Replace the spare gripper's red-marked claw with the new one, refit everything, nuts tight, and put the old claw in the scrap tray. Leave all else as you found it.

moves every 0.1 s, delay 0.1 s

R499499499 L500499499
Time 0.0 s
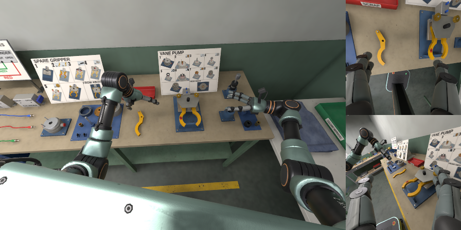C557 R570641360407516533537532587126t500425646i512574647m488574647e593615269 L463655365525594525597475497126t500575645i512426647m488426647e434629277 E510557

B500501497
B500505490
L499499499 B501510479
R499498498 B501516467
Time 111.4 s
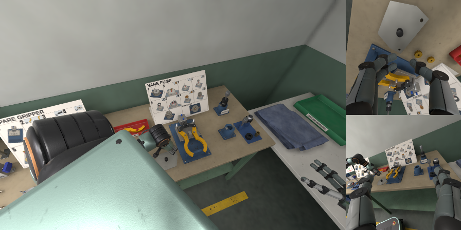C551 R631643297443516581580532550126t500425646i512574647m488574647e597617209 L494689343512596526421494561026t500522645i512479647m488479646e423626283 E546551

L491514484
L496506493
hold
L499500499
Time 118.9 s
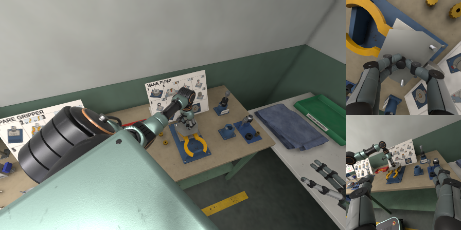C551 R630643297444516581580532550126t500425646i512574647m488574647e597617208 L523688381509599493427511567006t500511642i512488645m488487645e470624321 E546551

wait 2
Lt500486494i500512495m500514494
Lt500499500i500501500m500501500
Lt500501500i500499500m500499500
Lt500502500i500497500m500497500
L499496499t500503500i500497500m500497500
L499491499t500509501i500491500m500492500
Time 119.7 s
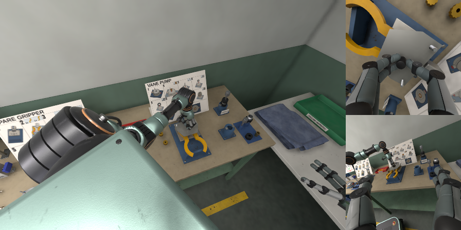C551 R630643297444516581580532550126t500425646i512574647m488574647e597617208 L523688381509599493427511567012t500514643i512486645m488484646e470624321 E546551

L499483499t500516501i500485500m500486500
L498477499500499500500t500513502i500488501m500489501
L493478499501494501500
L486484498502486501500t500503501
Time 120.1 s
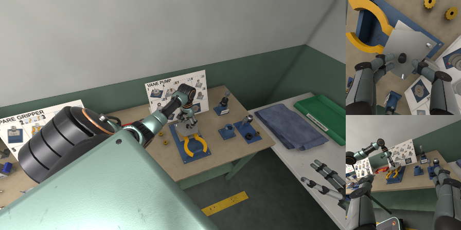C551 R630643297444516581580532550126t500425646i512574647m488574647e597617208 L523681381509599493426511566038t500528645i512473646m488472646e468624322 E546551

L474491498505474501500
L464497498507465500500t500501500
L458499497508459499500t500501500
L456500497508456497500
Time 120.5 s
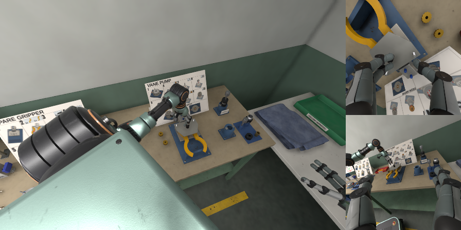C551 R630643297443515581580532550126t500425646i512574647m488574647e596617208 L511678381508600505406506533040t500529645i512472646m488471647e455625319 E546551

L455505497508454495500
L457511498508455493500
L458522498509456492500
L461530498508460491500
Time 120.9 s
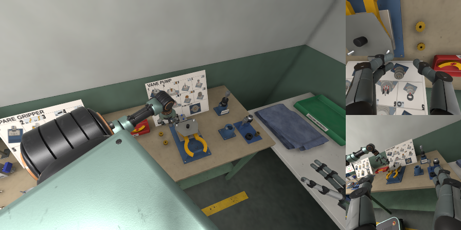C551 R631643297443516581580532550126t500425646i512574647m488574647e597617208 L491683381506597524408515464041t500530645i512472646m488471647e429620313 E546551

L470531497506469492500
L477528498505477494500
L488519498503487496500
L494512498502494498500
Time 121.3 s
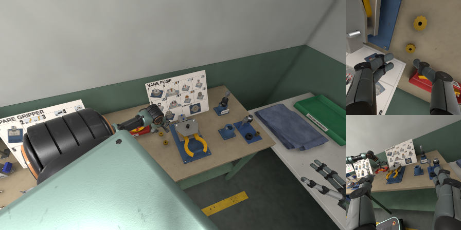C551 R631643297444516581580532550126t500425646i512574647m488574647e597617209 L482694380505594532427526437041t500530645i512472646m488471647e423620308 E546551

L498505499
hold
hold
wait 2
L500499499498498500500t500498500i500501500m500502500
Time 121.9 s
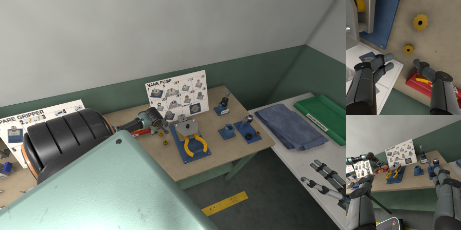C551 R631643297444516581580532550126t500425646i512574647m488574647e597617208 L481696380505594533428527436041t500530645i512472646m488471647e423620307 E546551

L500499499495496499500t500493499i500505499m500505499
L500502500490492499500t500497500i500502500m500502500
L499507502485488500500t500500501
L500516502483486500500t500503501i500499501
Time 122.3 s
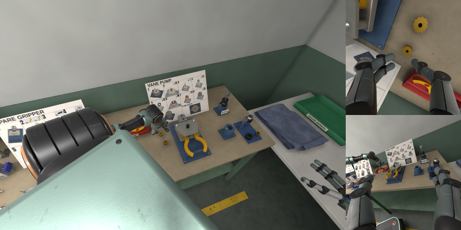C551 R631643297444516581580532550126t500425646i512574647m488574647e597617209 L481697380504597524434520428034t500526645i512474646m488474646e425620309 E546551

L500524502484486500500t500502500m500499500
L500526500487489501500
L500523500491492501500
L500516498495495501500
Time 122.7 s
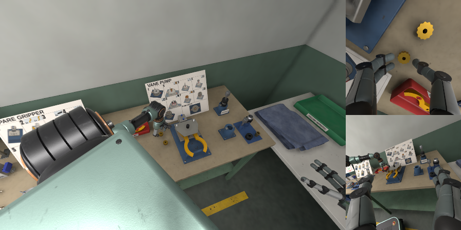C551 R630643297444516581580532550126t500425646i512574647m488574647e597617208 L481707380501600503448503415037t500528645i512473647m488473646e438623315 E546551

L500510498
L499504499
hold
hold
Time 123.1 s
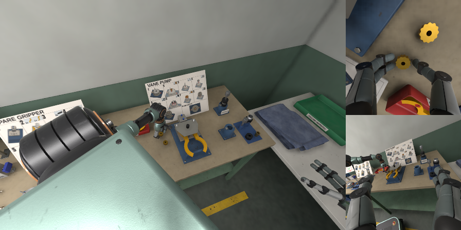C551 R631643297444516581580532550126t500425646i512574647m488574647e597617208 L481711381500600500451500413037t500528645i512473647m488473646e443624316 E546551

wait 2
Lt500495500i500506500m500505500
L499499498
hold
Lt500495500i500506500m500505500
Lt500495500m500505500
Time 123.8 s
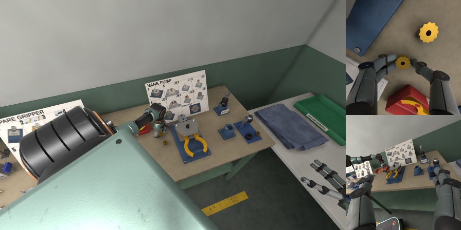C551 R630643297444516581580532550126t500425646i512574647m488574647e597617208 L481711380500600500451500413028t500523645i512479647m488478646e443625316 E546551

Lt500499500i500501500m500501500
Lt500489496i500509497m500507498
Lt500479491i500517493m500515494
L500499499t500478489i500519492m500516493
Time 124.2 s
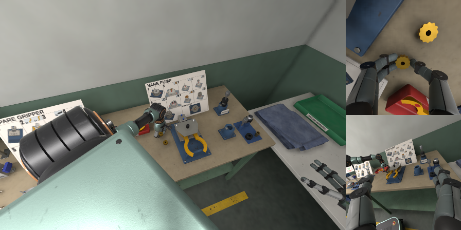C551 R630643297444516581580532550126t500425646i512574647m488574647e597617208 L481711380500600500451500413022t500520645i512480647m488481646e443625316 E546551

L500494499t500479491i500520493m500516494
L500488499t500480492i500519493
L501477499500498500500
L503467500500494500500
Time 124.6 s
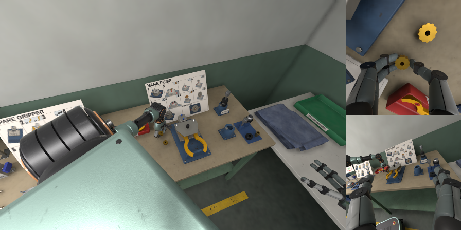C551 R630643297444516581580532550126t500425646i512574647m488574647e597617208 L481708380500600500451500413020t500519644i512481646m488482646e440624316 E546551

L511459501500483500500
L520455502500471500500t500481492i500517493m500514495
L529454502499460500500t500482493i500517494m500513496
L534455503499453500500i500516494
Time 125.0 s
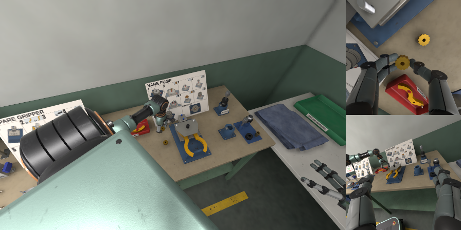C551 R631643297444516581580532550126t500425646i512574647m488574647e597617208 L487692381500600500478500402020t500519645i512481646m488482646e440621319 E546551

L536463503500449500500t500483493
L535475503500450500500
L530488502500457500500i500515495m500512496
L524498502500465500500t500484494
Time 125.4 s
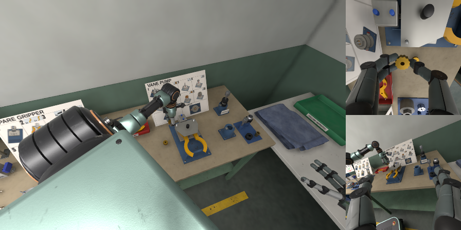C551 R630643297444516581580532550126t500425646i512574647m488574647e597617208 L500679382500600500539500408020t500519645i512481646m488482646e448622322 E546551

L515505501500476500500
L508508500500487500500m500511496
L502506499501495500500
hold
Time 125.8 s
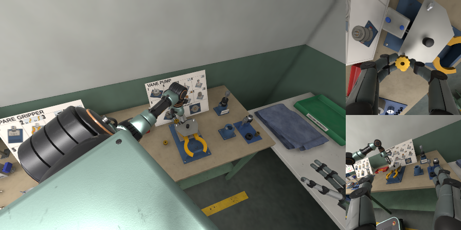C551 R630643297444516581580532550126t500425646i512574647m488574647e597617208 L507681383500600499570500429020t500519645i512481647m488482646e457624321 E546551

L499499499
Lt500485494i500514495
hold
hold
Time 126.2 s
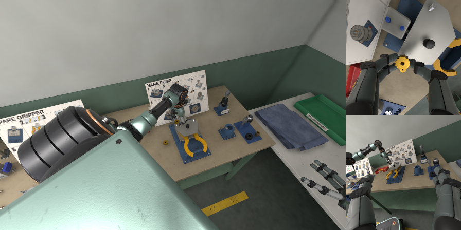C551 R630643297444516581580532550126t500425646i512574647m488574647e597617208 L508681383500600500570500429020t500519645i512481647m488482646e457624321 E546551

L500502499
L500505499
L499507499
L499508499
L499510498
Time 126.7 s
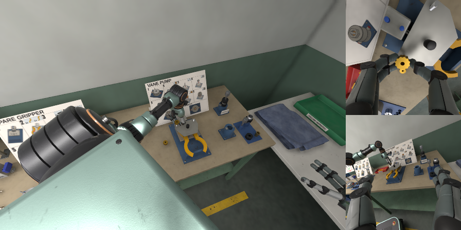C551 R630643297444516581580532550126t500425646i512574647m488574647e597617208 L508683383500600500570500429020t500519645i512481647m488482646e458624321 E546551

L500509499
L500505499
hold
hold
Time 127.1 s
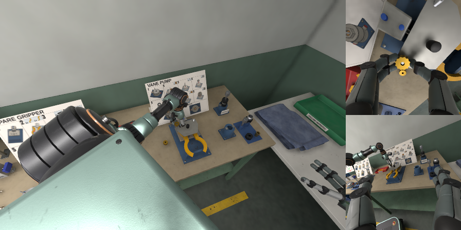C551 R630643297444516581580532550126t500425646i512574647m488574647e597617208 L508687383500600500570500429020t500519645i512481647m488482646e459625320 E546551

hold
hold
L499499500500523499500
L499499499500546499500
L499499499500557500500
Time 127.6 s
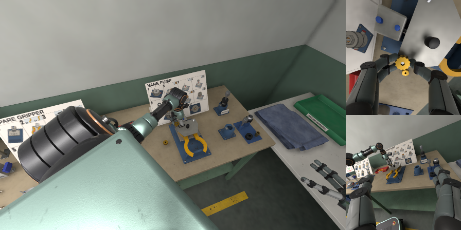C551 R630643297444516581580532550126t500425646i512574647m488574647e597617208 L508687383500600500554500416020t500520645i512481647m488482646e459625320 E546551

L499499499500559500500
L499499500500559500500
L499499500500560500500
L500499499500560500500
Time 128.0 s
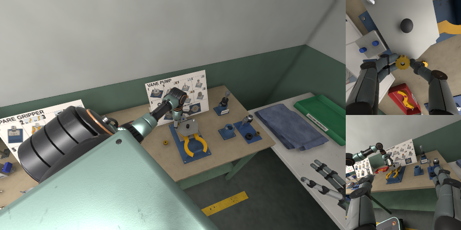C551 R630643297444516581580532550126t500425646i512574647m488574647e597617208 L507687383500600500464500407020t500520645i512481647m488482646e458625320 E546551

L500499499500560500500
L500499499500559500500
L500499499500560500500
L500499499500559500500
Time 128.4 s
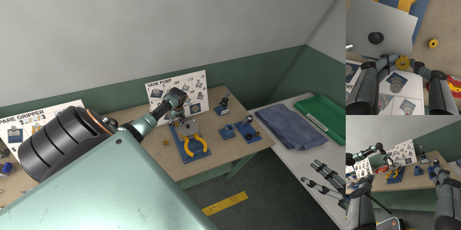C551 R630643297444516581580532550126t500425646i512574647m488574647e597617208 L507687383500600500406500465020t500520645i512481646m488482646e458625320 E546551

L500499499500560501500
L500499499500559501500
L500499499500559500500
L500499499500559500500
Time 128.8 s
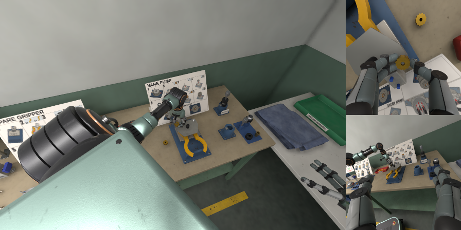C551 R630643297444516581580532550126t500425646i512574647m488574647e597617208 L507687384500600500412500547020t500520645i512482646m488482646e459625320 E546551

L500499499500560500500
L500499499500560500500
L500499499500559500500
L500499499501559500500
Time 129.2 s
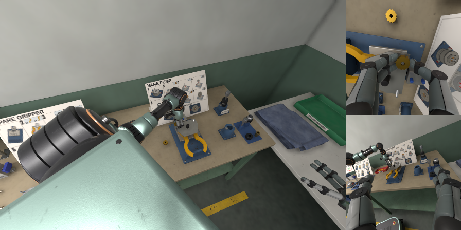C551 R630643297444516581580532550126t500425646i512574647m488574647e597617208 L507687384500600500467500594020t500520645i512482646m488482646e459625321 E546551

L500499499501560500500
L500499499500556500500
L499499499500535500500
L499499499500514500500
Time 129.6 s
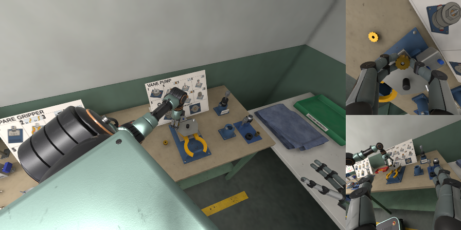C551 R630643297444516581580532550126t500425646i512574647m488574647e597617208 L508687384500600500547500588020t500520645i512482646m488482646e459625321 E546551

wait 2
Lt500487495i500511496m500508497
Lt500496499i500504499m500503499
Lt500501500i500499500m500499500
L499499499500496500500t500502500i500498500m500498500
L499499499500477500500t500503500i500497500m500497500
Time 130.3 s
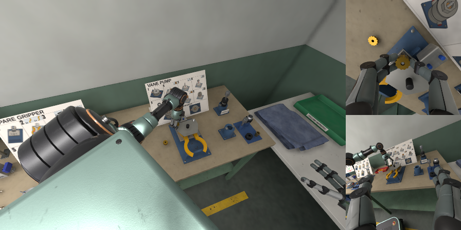C551 R630643297444516581580532550126t500425646i512574647m488574647e597617208 L508687384500600500548500588023t500521645i512480647m488481646e459625321 E546551

L499500499500456500500t500504500i500496500m500496500
L499499499500444500500t500505500i500494500m500494500
L499499499500440500500
L499499499501441500500
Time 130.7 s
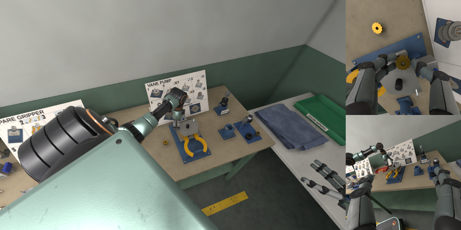C551 R630643297444516581580532550126t500425646i512574647m488574647e597617208 L507688384500600500498500600031t500525645i512477647m488477646e459625320 E546551

L498499499501441500500
L499499499500441500500m500499501
L499499499500440500500
L499499499500440499500
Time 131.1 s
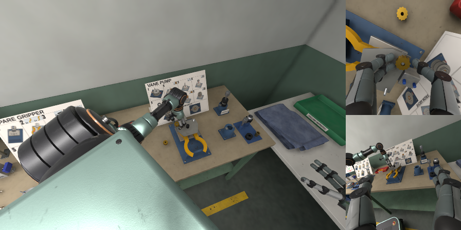C551 R630643297444516581580532550126t500425646i512574647m488574647e597617208 L507688384500600500424499565036t500527645i512474647m488474646e459625320 E546551

L499499498500441499500
L499499498500440500500
L500499498500441500500
L500498499500441500500
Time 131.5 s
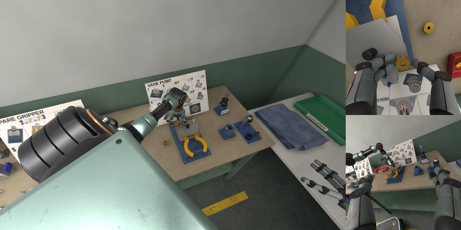C551 R630643297444516581580532550126t500425646i512574647m488574647e597617208 L507688383500600500403500475037t500527645i512473647m488473647e459625320 E546551

L500498499500441500500
L499499499500441500500
L500499498500440500500
L500499499500440500500
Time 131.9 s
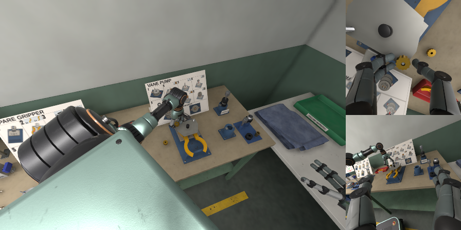C551 R630643297444516581580532550126t500425646i512574647m488574647e597617208 L507687383500600500445500417037t500527645i512473647m488473647e459625320 E546551

L500499499500440500500
L500499499500440500500
L500499499500441500500
L500499499501440500500
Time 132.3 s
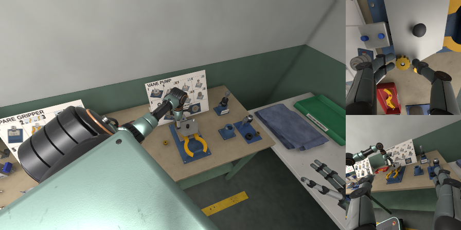C551 R630643297444516581580532550126t500425646i512574647m488574647e597617208 L508688383500600499535499406037t500527645i512473647m488473647e459625320 E546551

L499499500501440500500
L499499499500441500500
L499499500500440500500
L500499500500441500500
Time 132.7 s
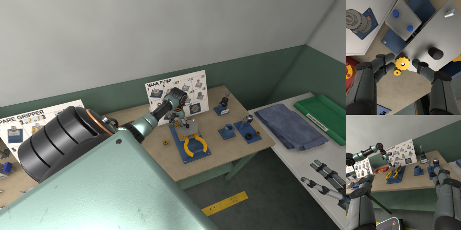C551 R630643297444516581580532550126t500425646i512574647m488574647e597617208 L508688383500600500590500456037t500527645i512473647m488473647e459625320 E546551

L500499500500442500500
L500499499500441500500
L499499499501456500500
L499499499501480500500
